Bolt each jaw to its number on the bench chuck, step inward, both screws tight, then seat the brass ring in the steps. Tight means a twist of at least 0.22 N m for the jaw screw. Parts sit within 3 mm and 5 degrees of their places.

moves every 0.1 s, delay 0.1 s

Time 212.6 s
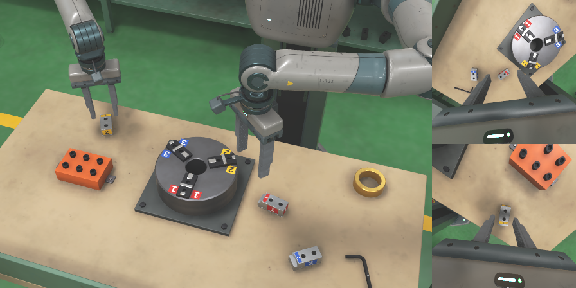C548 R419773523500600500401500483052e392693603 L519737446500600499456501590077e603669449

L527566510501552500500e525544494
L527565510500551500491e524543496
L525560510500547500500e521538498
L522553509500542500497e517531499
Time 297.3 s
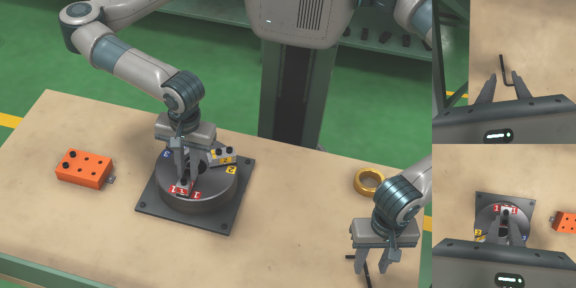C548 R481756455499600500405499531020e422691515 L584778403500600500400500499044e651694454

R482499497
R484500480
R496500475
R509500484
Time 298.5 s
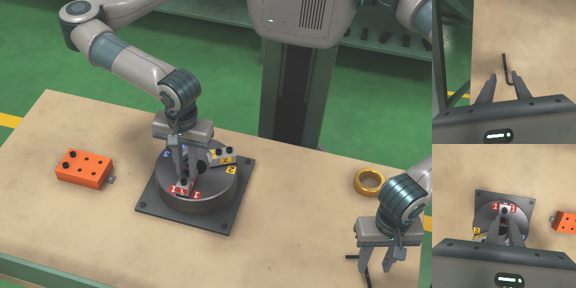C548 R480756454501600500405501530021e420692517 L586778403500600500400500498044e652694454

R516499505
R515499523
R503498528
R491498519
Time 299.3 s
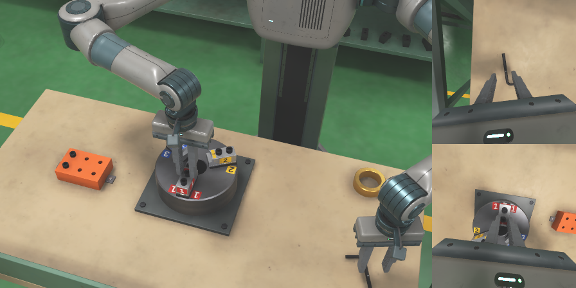C548 R480756454501600500405501530021e420692517 L586778403500600500400500498044e652694454

R516499505
R515498523
R504498528
R491498521
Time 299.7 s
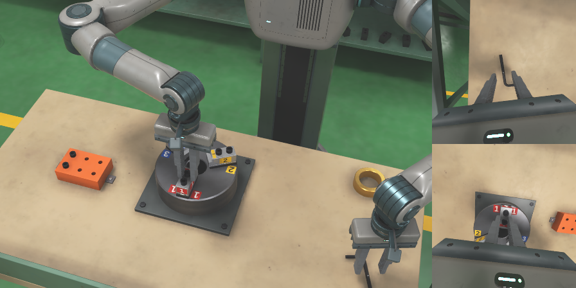C548 R481756455499600500405499531020e422691515 L584778403500600500400500499044e651694454

R483498498
R484500480
R495500474 L498500500
R509501483e516497482
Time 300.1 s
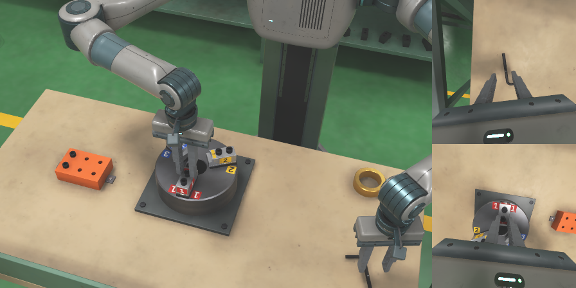C548 R480756454501600500405501530021e419692517 L586778403500600500400500498044e652694454

R516501504
R517500521
R510499526
R503498522
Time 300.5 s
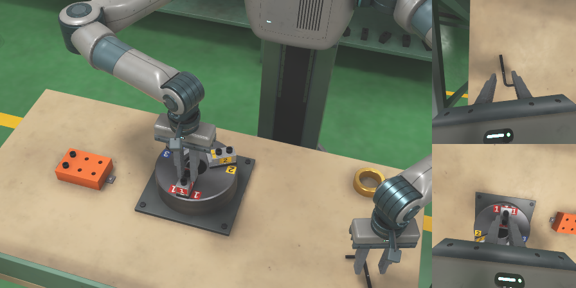C548 R481756455499600500405499531021e422691514 L584778402501600500400501499044e651694454

R499498512
hold
hold
hold
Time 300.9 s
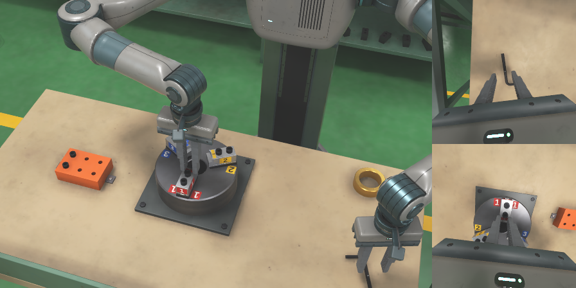C548 R482756458500600500405500531019e420691517 L585778403500600500400500498044e652694454

hold
R500498502
R500491502
R499483502500499500500
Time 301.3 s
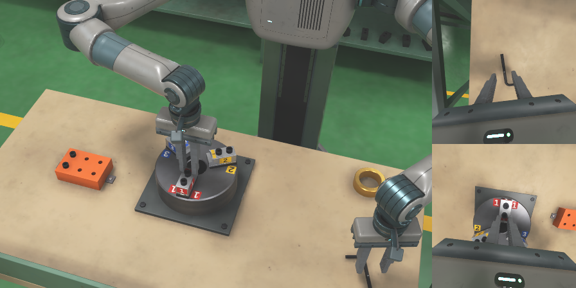C548 R481756458500600500405500531019e419691517 L585778403500600500400500499044e651694454

R493477503500496500500
R484477506500491500500
R469485512500482500500
R454495518500473500503
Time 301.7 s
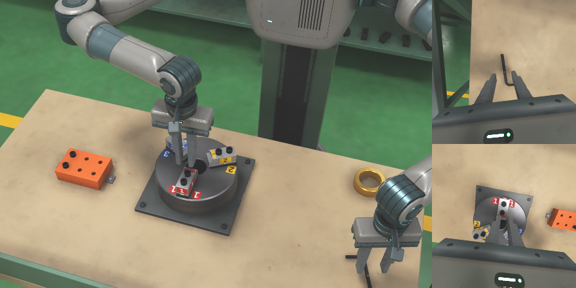C548 R479749459500600500403500525019e418688518 L585778403500600500400500499044e651694454

R440502523500465500500
R432506526500460500500
R428506528500458500500e467505553
R427507528500457500503e470503554
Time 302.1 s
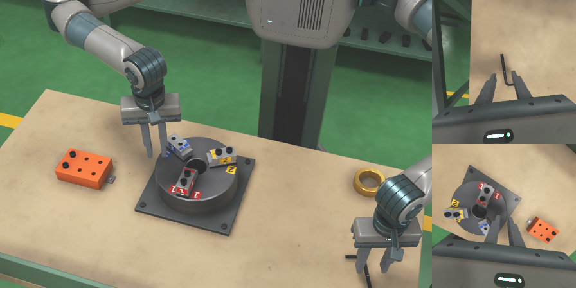C548 R459750466500600500401500485022e408689531 L585778403500600500400500499044e651694454

R426507528500456500500
R427506528500456500500
R427507528500456501500
R427507528500456501500
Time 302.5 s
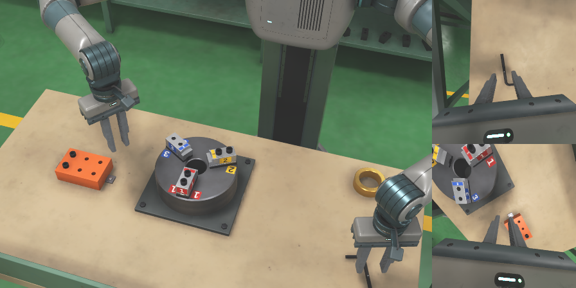C548 R434752475501600500420500440025e398690550 L585778403500600500400500498044e652694454

R429509527500457501500
R433512526500459501503
R444522522500466501500
R457533517500474500500e496508520
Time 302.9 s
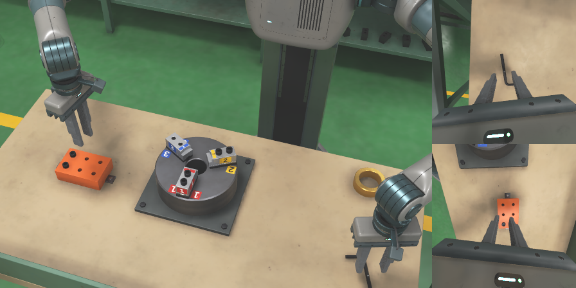C548 R411756484500600500458500409028e393692566 L585778403500600500400500499044e651694454

R473542511500483500500
R486544506500490501500
R495539503
R499529501
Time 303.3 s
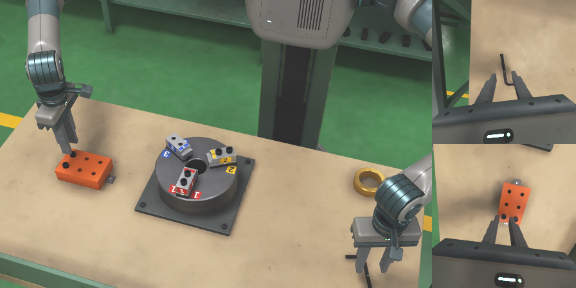C548 R401770488501600500476500403028e392696572 L585778403500600500400500499044e651694454

R500517501
hold
hold
hold
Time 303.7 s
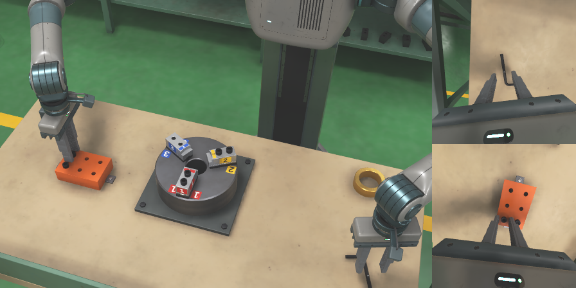C548 R401776488500600500477500403028e393698572 L585778403500600500400500499044e651694454

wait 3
R502499500
hold
hold
R502498500
hold
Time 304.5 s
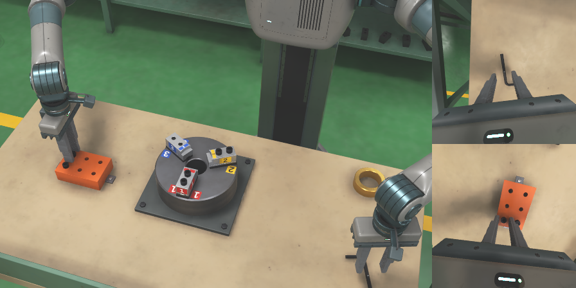C548 R401776487500600500477500403028e393698572 L585778403500600500400500499044e651694454

hold
hold
R501499502
R501499502500500500472
hold
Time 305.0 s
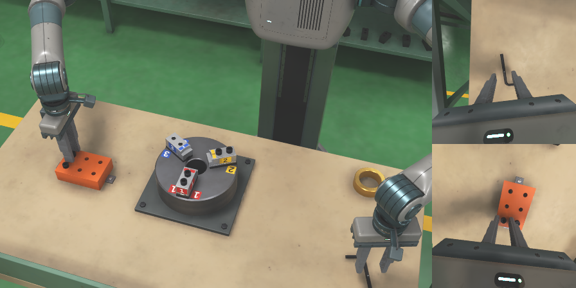C548 R402776487500600500477500403024e393698572 L585778403500600500400500499044e651694454

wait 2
R501497501
R501490501
R501479501
R503460501
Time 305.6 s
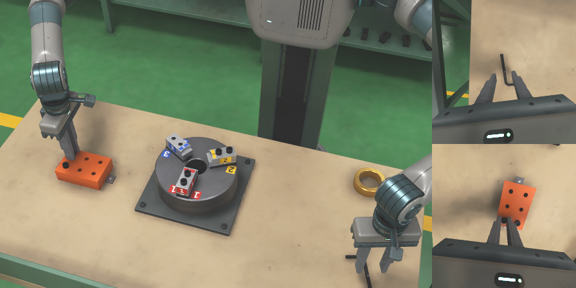C548 R402775488500600500477500403015e392698572 L585778403500600500400500499044e651694454

R507444501
R518438500
R532442500
R551455498e504484481
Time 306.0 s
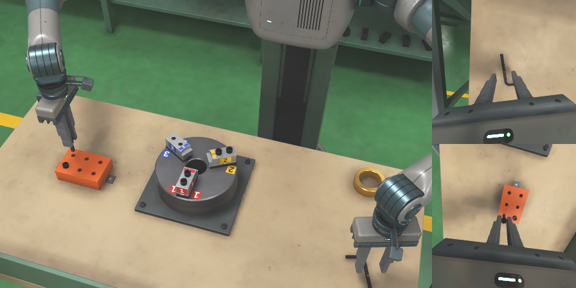C548 R404760488500600500477500403015e392694573 L585778403500600500400500499044e651694454

R565468498e505486476
R575479498
R579484498
R581486498
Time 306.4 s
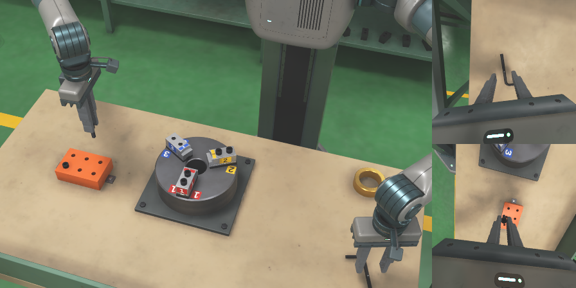C548 R422748487499600500477500403015e393689566 L585778403500600500400500499044e651694454

R581487498
R581487498e517491452
R578488498e521490449
R568491499e521490454
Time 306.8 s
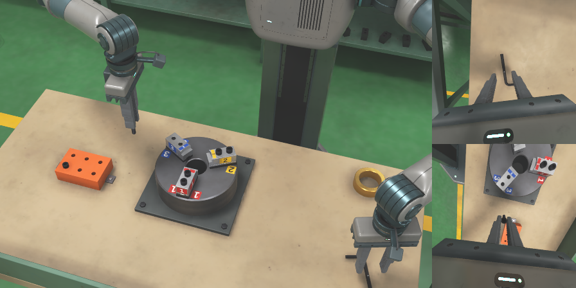C548 R449743485499600500477500403015e398687552 L585778403500600500400500499044e651694454

R555496499
R536505500
R520512501
R508511501
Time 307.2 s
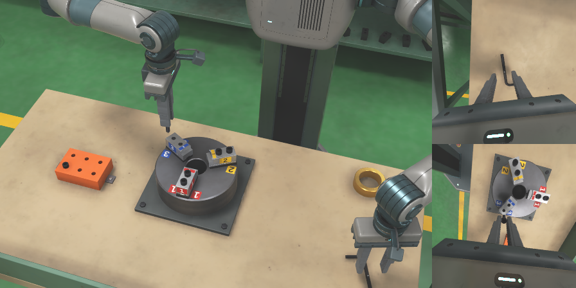C548 R469742485499600500477500403015e404684539 L585778403500600500400500499044e651694454

R502506501
hold
hold
hold
